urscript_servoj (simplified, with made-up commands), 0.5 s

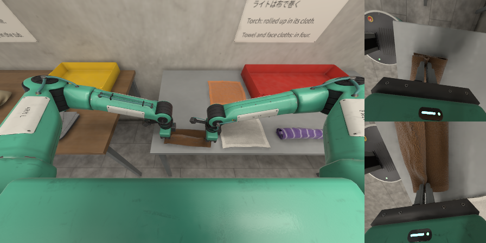R joints 85 38 -113 123 -108 71 2, 425 -137 32, -1 0 -100, 100 -7 -1, 4. L joints 82 29 -108 116 73 -74 -3, 445 76 31, 1 0 -100, 100 -7 1, 6. Torso joints 646. Base. Head 0 55. Camera 128 0 626, 57 0 -82, 0 -100 0
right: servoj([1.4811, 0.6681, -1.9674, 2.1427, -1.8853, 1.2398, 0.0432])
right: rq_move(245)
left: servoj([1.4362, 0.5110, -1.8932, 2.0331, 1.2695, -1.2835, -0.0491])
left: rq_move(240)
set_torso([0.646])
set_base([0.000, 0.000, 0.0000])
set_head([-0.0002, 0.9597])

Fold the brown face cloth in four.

right: servoj([1.4757, 0.6694, -1.9693, 2.1487, -1.8933, 1.2391, 0.0497])
left: servoj([1.4313, 0.5100, -1.8955, 2.0359, 1.2623, -1.2829, -0.0434])
left: rq_move(241)
set_base([0.000, 0.000, 0.0002])
